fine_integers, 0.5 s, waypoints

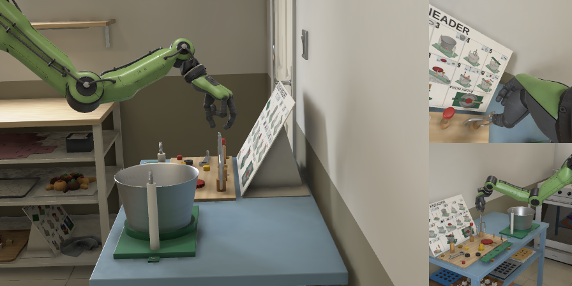R 578 -484 205, 0 0 -100, 48 -88 0, 28, tips 15 25 125, 24 68 125, 6 68 125, -10 40 66. Base. Camera -448 -1845 571, 58 78 -24, 80 -60 -3
57829,-48364,20450,30398,7806,28,2759,1498,2542,12469,2353,6790,12541,647,6813,12517,-985,4015,6645,0,0,0

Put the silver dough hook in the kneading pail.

57705,-48288,18933,30387,7936,-6,2801,1473,2453,12452,2349,6786,12543,646,6834,12524,-985,4041,6665,4,0,2
